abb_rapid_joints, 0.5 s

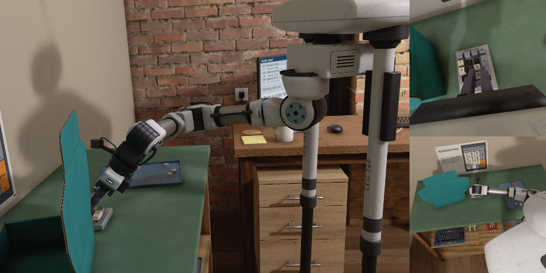R joints 53 81 -86 113 -137 88 77, 834 -24 49, 62 -22 -76, -34 -94 0, 13. Torso joints 602. Base. Camera 832 965 475, -29 -92 -27, -95 31 -5
MoveAbsJ [52.9,81.2,-86.3,112.5,-136.7,87.9,77.3], vmax, fine, tool0;
g_MoveTo 13.1;
Set_torso [601.5];
Set_base [0.0,0.0,0.0];

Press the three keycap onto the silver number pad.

MoveAbsJ [52.9,81.0,-86.8,112.2,-136.9,87.7,77.3], vmax, fine, tool0;
g_MoveTo 0.0;
Set_base [-0.2,-0.1,0.0];
